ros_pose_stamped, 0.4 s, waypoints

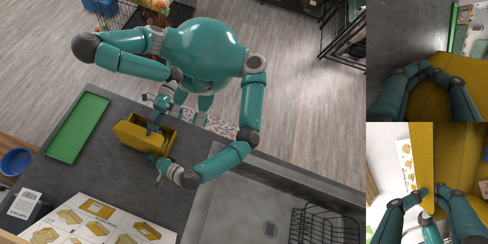R 501 -111 177, 95 -11 -28, -28 4 -96, 0, tips 0 -7 143, 12 9 147, -12 9 147. L 563 -113 43, -27 -80 -53, -18 -50 85, 0, tips 0 5 144, 12 -3 146, -12 -3 146. Base. Camera 709 18 829, -40 -3 -92, -25 97 8
right_pose: {position: {x: 0.5012, y: -0.1114, z: 0.1772}, orientation: {x: -0.530, y: 0.601, z: -0.446, w: 0.400}}
right_gripper: {position: 0.0000}
right_thumb: {thumb_x: 0.0000, thumb_y: -0.0066, thumb_z: 0.1429}
right_index: {index_x: 0.0115, index_y: 0.0087, index_z: 0.1469}
right_middle: {middle_x: -0.0115, middle_y: 0.0088, middle_z: 0.1472}
left_pose: {position: {x: 0.5634, y: -0.1127, z: 0.0426}, orientation: {x: 0.864, y: -0.144, z: -0.077, w: 0.477}}
left_gripper: {position: 0.0000}
left_thumb: {thumb_x: 0.0000, thumb_y: 0.0052, thumb_z: 0.1444}
left_index: {index_x: 0.0115, index_y: -0.0028, index_z: 0.1460}
left_middle: {middle_x: -0.0115, middle_y: -0.0031, middle_z: 0.1464}
base: {forward: 0.0000, left: 0.0000, turn_left: 0.000}

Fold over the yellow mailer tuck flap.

right_pose: {position: {x: 0.4960, y: -0.0991, z: 0.1666}, orientation: {x: -0.541, y: 0.590, z: -0.445, w: 0.400}}
right_thumb: {thumb_x: 0.0000, thumb_y: -0.0075, thumb_z: 0.1426}
right_index: {index_x: 0.0115, index_y: 0.0101, index_z: 0.1469}
right_middle: {middle_x: -0.0115, middle_y: 0.0103, middle_z: 0.1473}
left_pose: {position: {x: 0.5628, y: -0.1130, z: 0.0428}, orientation: {x: 0.863, y: -0.145, z: -0.078, w: 0.477}}
left_thumb: {thumb_x: 0.0000, thumb_y: 0.0034, thumb_z: 0.1436}
left_index: {index_x: 0.0115, index_y: -0.0013, index_z: 0.1453}
left_middle: {middle_x: -0.0115, middle_y: -0.0010, middle_z: 0.1452}
